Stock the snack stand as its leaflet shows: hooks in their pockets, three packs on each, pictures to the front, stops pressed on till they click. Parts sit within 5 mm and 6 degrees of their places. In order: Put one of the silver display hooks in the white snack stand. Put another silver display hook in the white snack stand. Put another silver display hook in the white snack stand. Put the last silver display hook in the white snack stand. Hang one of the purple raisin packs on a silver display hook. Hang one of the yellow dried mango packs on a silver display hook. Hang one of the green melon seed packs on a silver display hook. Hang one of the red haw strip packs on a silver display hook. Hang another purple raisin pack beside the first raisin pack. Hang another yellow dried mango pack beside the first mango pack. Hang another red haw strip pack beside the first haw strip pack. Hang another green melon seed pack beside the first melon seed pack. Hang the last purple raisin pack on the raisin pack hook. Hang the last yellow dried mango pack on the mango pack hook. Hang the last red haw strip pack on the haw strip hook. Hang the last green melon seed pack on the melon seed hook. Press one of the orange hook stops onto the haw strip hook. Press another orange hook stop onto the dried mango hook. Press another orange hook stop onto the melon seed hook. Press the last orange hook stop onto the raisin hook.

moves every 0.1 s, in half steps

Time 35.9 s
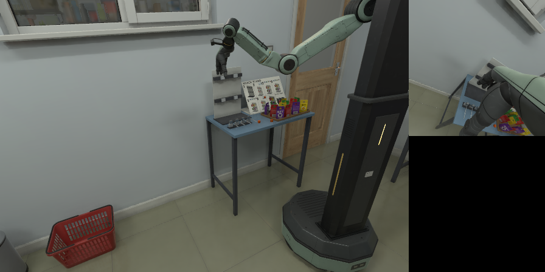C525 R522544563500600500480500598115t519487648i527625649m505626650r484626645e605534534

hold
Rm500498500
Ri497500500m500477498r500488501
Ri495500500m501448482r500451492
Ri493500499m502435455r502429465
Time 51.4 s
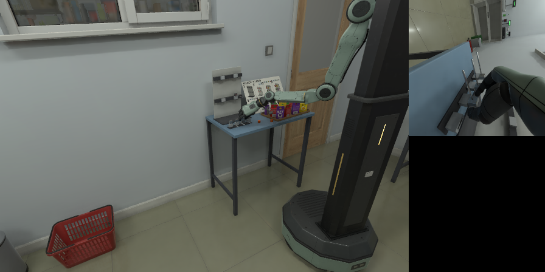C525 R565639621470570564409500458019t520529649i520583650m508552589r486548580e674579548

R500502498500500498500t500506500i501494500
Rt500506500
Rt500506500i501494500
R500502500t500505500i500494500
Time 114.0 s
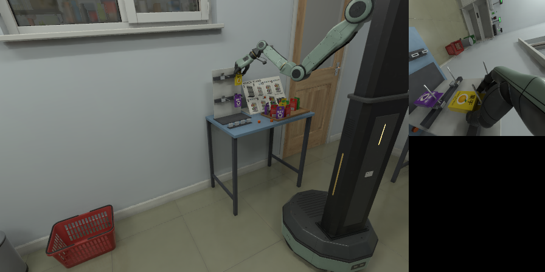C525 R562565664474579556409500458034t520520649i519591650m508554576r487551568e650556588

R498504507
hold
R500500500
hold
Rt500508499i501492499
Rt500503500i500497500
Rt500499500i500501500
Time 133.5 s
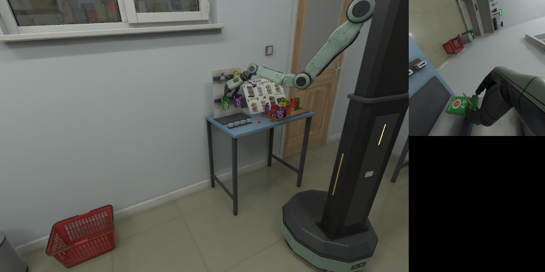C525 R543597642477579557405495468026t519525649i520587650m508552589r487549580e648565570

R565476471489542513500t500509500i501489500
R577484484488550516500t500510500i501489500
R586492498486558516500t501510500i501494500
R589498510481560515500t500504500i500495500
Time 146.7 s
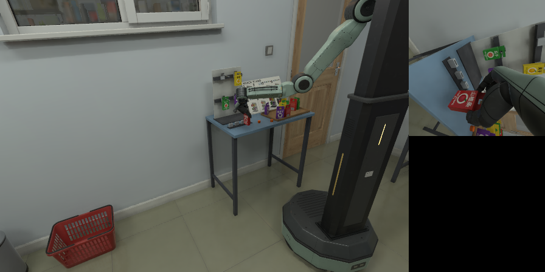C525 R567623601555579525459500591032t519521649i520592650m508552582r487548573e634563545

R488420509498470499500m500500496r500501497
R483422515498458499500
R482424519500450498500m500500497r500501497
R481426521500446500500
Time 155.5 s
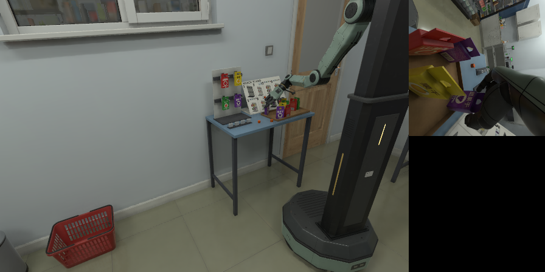C525 R624632666452579538439500421044t519513649i520600650m508552590r487548580e682566588

hold
hold
R500502500t500503500i500496500
R500504500t500505500i500495500
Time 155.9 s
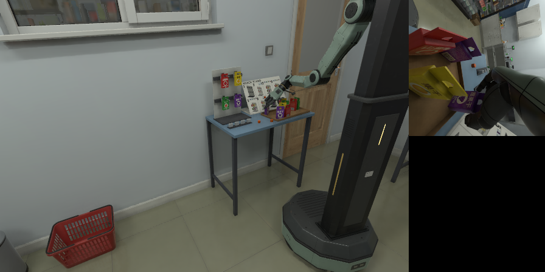C525 R624633666452579538439501421043t519513649i520599650m508552590r487548580e682566588

R500502500500500502500i500495500
Rt500504500i500495500
Rt500504500i500495500
Rt500504500i500495500
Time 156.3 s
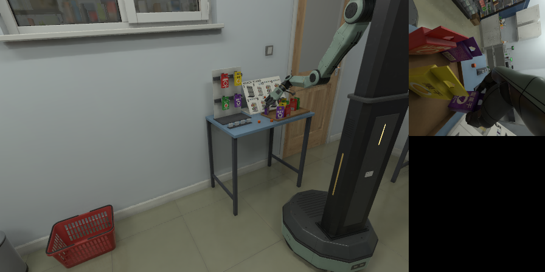C525 R624633666451579538439500421035t519518649i520593650m508552590r487548580e682566588

Rt500501500i500499500
Rt501505499i501495499m500500498r500500498
Rt501509499i501491499m500499496r500500496
Rt501510499i501490499
R500496500t500511499i501490499m500500496r500500496
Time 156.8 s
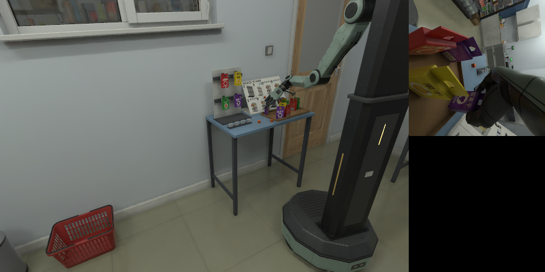C525 R624633666451579538439500421033t520519649i520592650m508552587r487548577e682566588

R500478500i501490499m500500496r500500497
R498458499m500500496r500500497
R482442486500504500500m500500496r500500497
R460436473500510498500
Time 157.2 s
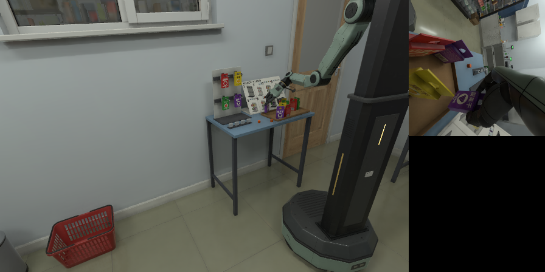C525 R623624665452579539438500422033t519520649i520592650m508552582r487548573e682567585

R435446455500518498500m500500496r500501497
R412460440500524500500
R400472431500528500500m500501497r500501497
R395476428500530502500
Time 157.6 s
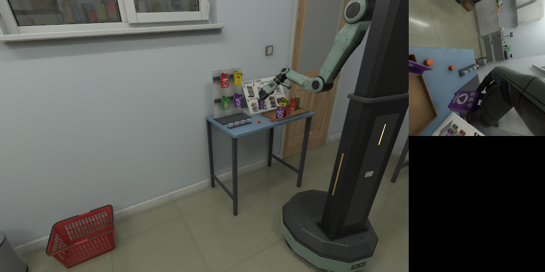C525 R605615653461580546425502434033t519520649i520591650m508552578r487549570e678574570

R398480431500528502500m500501498r500501498
R401482437501526504500
R409484451501524504500
R417488468501520504500m500501499r500502499
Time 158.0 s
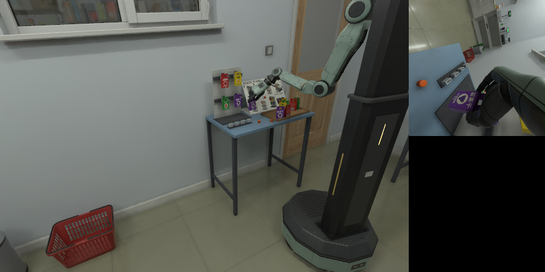C525 R584611640471579554413502451034t519520649i520592650m508553576r487550568e674577559

R434492492501514504500
R452494514500508502500
R470496526
R482500527
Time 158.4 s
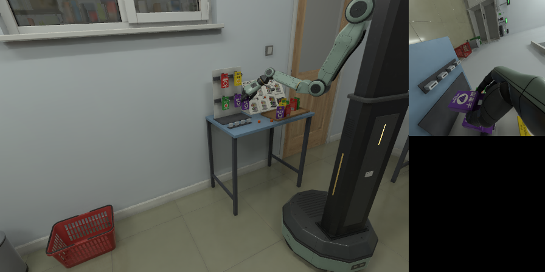C525 R573609641475579556409501458034t519520649i520592650m508554575r487552567e668575561

R492500518500500502500
hold
hold
hold
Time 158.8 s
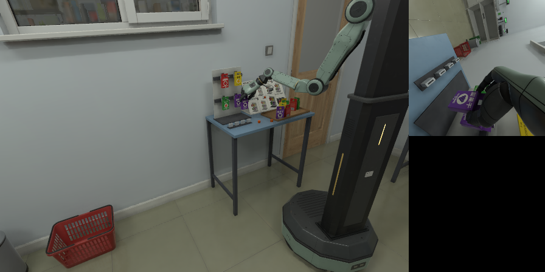C525 R572609644474579556409500458034t519520649i520592650m508554575r487552567e667574563

hold
R495500512
R490498523
R487498528
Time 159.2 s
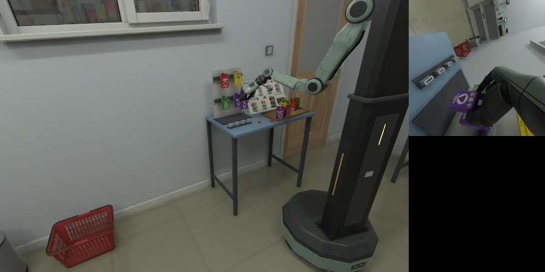C525 R571609646474579556409500458034t519520649i520592650m508554575r487552567e665573565

R487498530
R488498532
R484498535
R484500535
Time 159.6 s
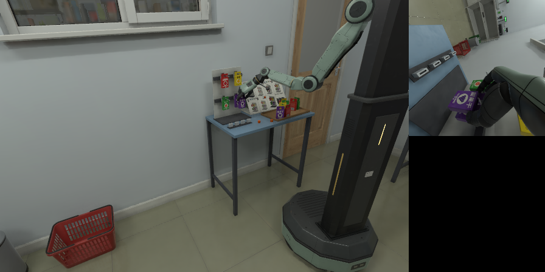C525 R567609653474579556409500458034t519520649i520592650m508554575r487552567e661570571

R484500535
R486504526
R492506517
R498504507
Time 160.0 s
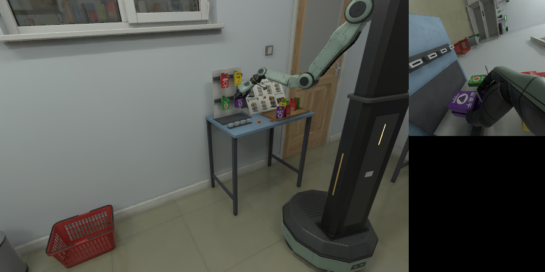C525 R564610659474579556409500458034t519520649i520592650m508554575r487552567e658566577

R500500502
hold
hold
Rt500505499i500495499
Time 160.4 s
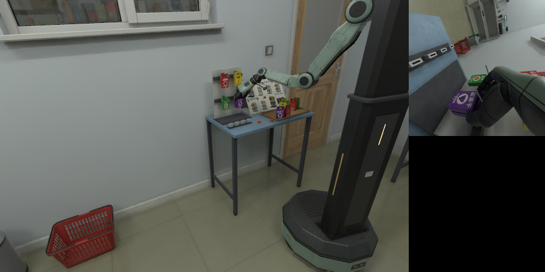C525 R564610660474579556409500458034t519520649i520592650m508554575r487552567e658566577

R500498500t501500500i500499500
Rt500499500i500501500
hold
Rt499499500i500501500
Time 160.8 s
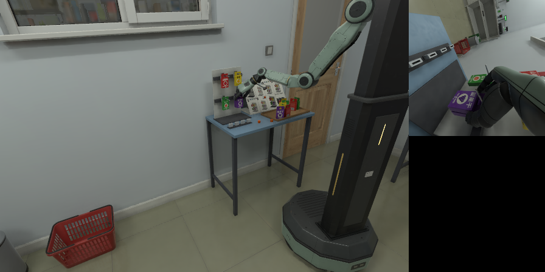C525 R564610660474579556409500458037t520518649i520593650m508554575r487552567e658566577

Ri500501500
Rt500495500i500505500m500500501r500500501
Rt500492500i500509500m500499506r500498505
Rt500491500i500510500m500499507r500499506
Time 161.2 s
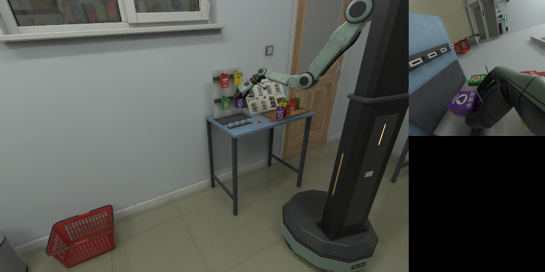C525 R564610660474579556409500458043t519514649i519598650m508554577r487552569e658566577

Rm500500507r500499506
Rm500500507r500499506
R501496496t500503500i500497500m500499508r500498507
R506478484t500508500i500493500r500498505
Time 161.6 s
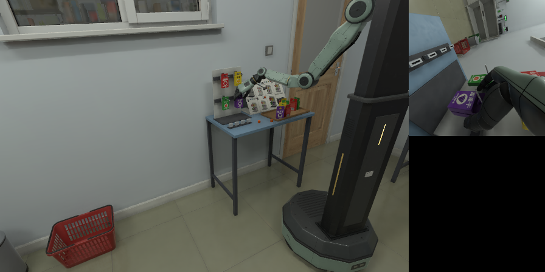C525 R564610659474579556409500458051t519508649i519604650m508553587r487550577e658566576

R516460473500502500500t500511500i500490500m500500503
R526444466497506503500t500511500i500489500
R540438471493514506500t500510500i500489500
R571448494488528509500t500509500i500489500
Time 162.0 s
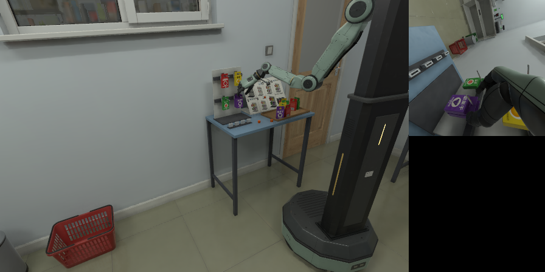C525 R570598653475579556407497463032t519521649i519591650m508552590r487548580e663570571

R600464518483544513500t501509500i501489500
R613482537479552516500t500510500i501488500
R615498547477556514500t500511500i501489500
R617506552476558512500t500509500i500495500
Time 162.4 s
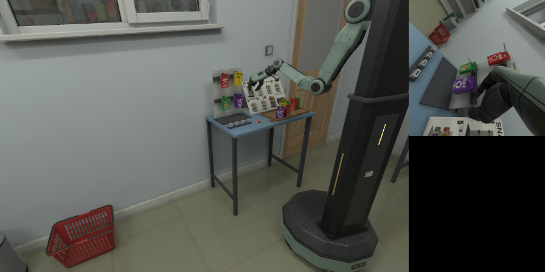C525 R594594659486585550401483501013t519533649i521577650m508552590r487548580e673575565

R613508555478558512500t500504500i500496500
R613508555478558512500t500501499
R617508552476558512500t500504499i501493499m500500498r500500499
R619510552476558512500t500502500i500499500m499500500r500500501
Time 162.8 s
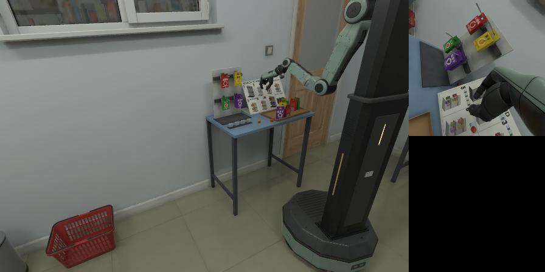C525 R620595671496593537414478546006t520538648i521573650m508553590r487548580e680576564

R619510552478560512500t500501500i500501500m499500500r500500501
R620508550478560512500m500500501r500500501
R618510548476560512500
R613516545478558512500
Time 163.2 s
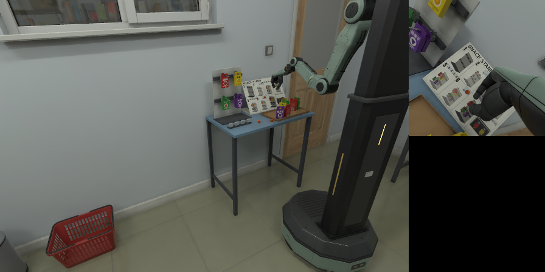C525 R646598681499598521445482582005t519539648i521573650m508553590r487548580e684575568

R606522541480552509500
R585536532483542506500
R561546521489532505500
R532554510
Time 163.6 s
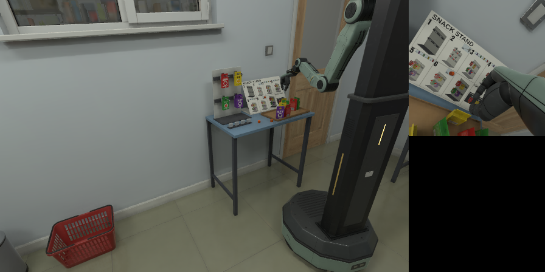C525 R665605687497600508476491597005t519539648i521574650m508553590r487548580e687574572

R509556504500504498500
R502548500
R500534500
R500516500
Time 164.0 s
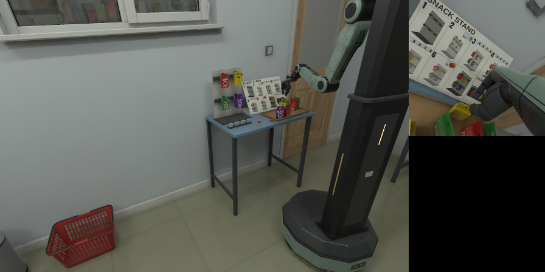C525 R666615688497600508477492597005t519539648i521574650m508553590r487548580e687575571

hold
hold
R498520500
R499538502500502502500
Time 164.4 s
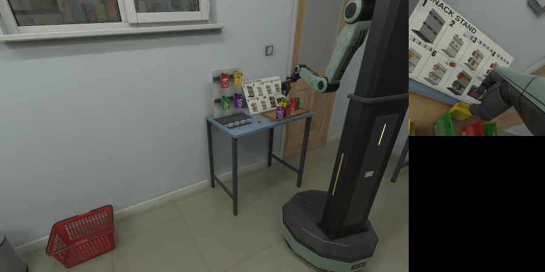C525 R666617688498600508477492597005t519539648i521574650m508553590r487548580e687575570

R499540502
R500530502
R500518500
hold
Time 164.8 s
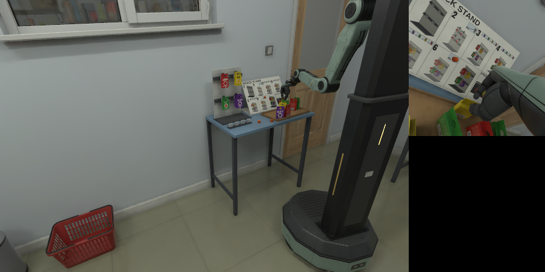C525 R666624688497600508478491597005t519539648i521574650m508553590r487548580e687575570

hold
hold
Rt500503500i500497500
R502502501500498498500t500504500i500496500
Rt500504500i500496500
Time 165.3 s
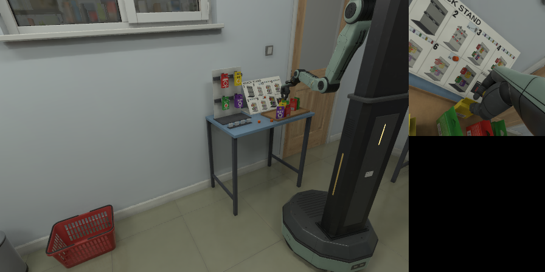C525 R666625688498600508477492597001t520541648i521571650m508553590r487548580e687575570

R500500500500500500500t500504500i501495500
Rt500504500i501495500
Ri501495500
Rt500504500i501495500
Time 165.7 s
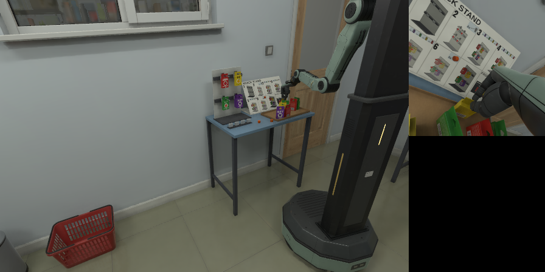C525 R666625688497600508477491597000t520545649i522565650m508553590r487548580e687575570

Rt500504500i500496500
Rt499500500i500498500
Rt500503499i500495498m500500499r500500498
R500496500t501506497i502492496m500499496r500500496
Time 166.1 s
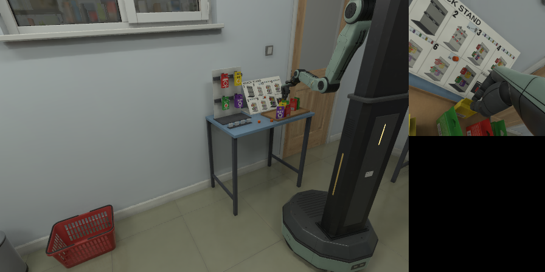C525 R666624688497600508477491597000t519545649i522562650m508553589r487549579e687575570

R500480500t501508497i501495497
R498458500500498500500t501512497i501493498m500500496r500500496
R484438502502490500500i501491498m500500496r500500497
R468430502502478500500t501509498m500500496r500500497
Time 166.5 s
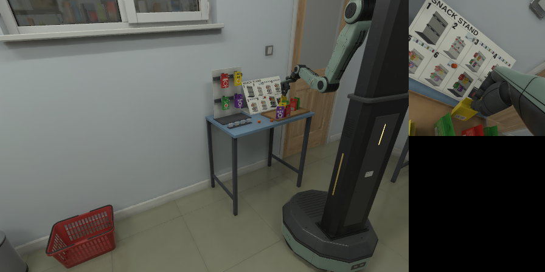C525 R664614688497600509472490596000t519548649i522563651m508552584r487549574e687574571

R446446491502460500500i502489497m500500496r500500497
R428468477500446500500
R422484462498438500500m500500496r500501497
R426490453498436500500
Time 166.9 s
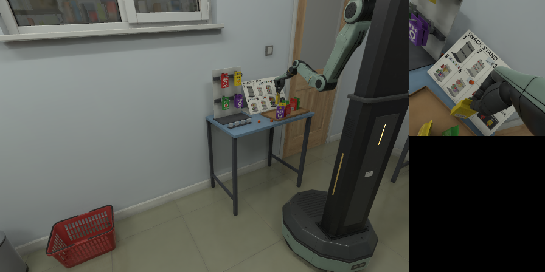C525 R648607682495600508436491576000t519546649i523562650m508552579r487549571e686573575

R430494446498438500500i501492497m500500497r500501497
R430496444498438500500m500501498r500501497
R430498444496436501500
R432498443496436501500
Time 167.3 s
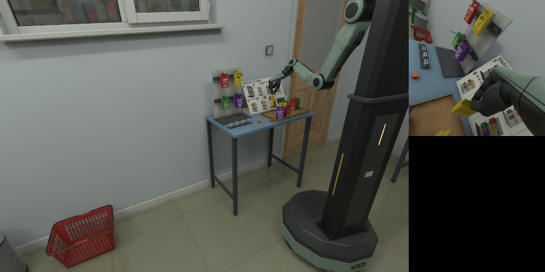C525 R633606670493600504408492538000t519545649i523561650m508553577r487550568e683571578

R431498441498436500500t502511497i501494498m500501499r499502499
R433500441498438500500
R433500441496438501500
R433500441496438499500
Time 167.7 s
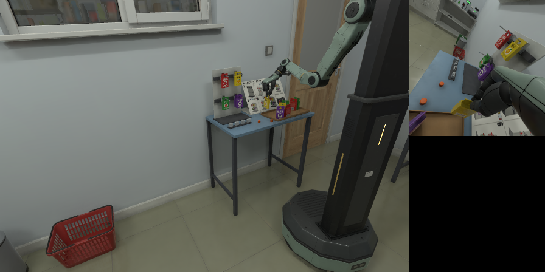C525 R618606657492600500401492491000t519545649i523561650m508554576r486552567e677568583

R435504440496438501500
R438512444496440501500
R446524452498448500500
R457538460498460500500
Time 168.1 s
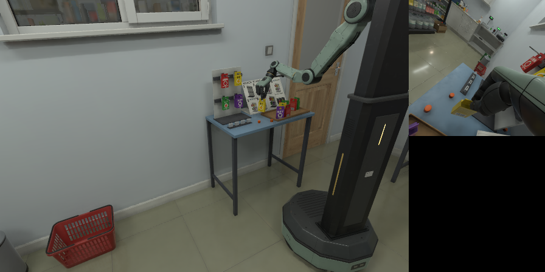C525 R606610645493600496413492451000t519545649i523561650m508554576r486552567e668563588

R475550475498476500500
R492556492
R500550498
R502542500500500502500
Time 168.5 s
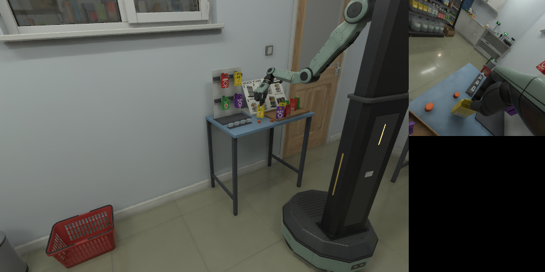C525 R603622643494600494417492445000t519545649i523561650m508554576r486552567e665562589

R502530500
R500520500500500500500
R500510500t503512497i501495499
hold
